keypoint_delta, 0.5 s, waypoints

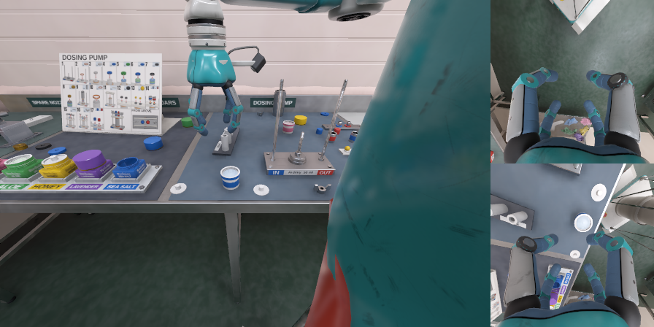R -60 124 326, 0 100 0, -50 0 -87, 59, tips 0 -36 123, 36 0 123, 0 36 123, -36 0 123. L -336 137 -116, -1 100 0, 81 1 -59, 59, tips 0 36 123, 36 0 123, 0 -36 123, -36 0 123. Base. Head -54 34. Camera 274, 0 57 82, 100 0 0

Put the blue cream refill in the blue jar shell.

R530550473475501505527501496t500501501i498500501m500499501r501500501 L501500499503499498496499503t500500500i500500500m500500500r500500500 B501500500
